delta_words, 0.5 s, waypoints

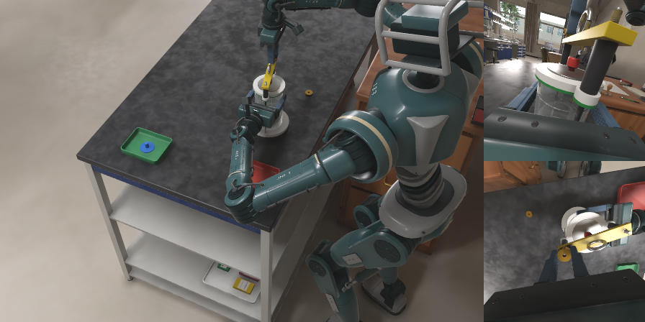R 68 1158 1426, 1 100 0, -35 1 -94, 24. L 55 1267 1372, 41 -1 91, 91 0 -41, 89. Base. Camera 1415, -2 76 65, 100 3 0

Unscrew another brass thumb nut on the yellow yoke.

R down 1 cw 32 open 15 L right 0 tipaway 0 close 9 B500500500
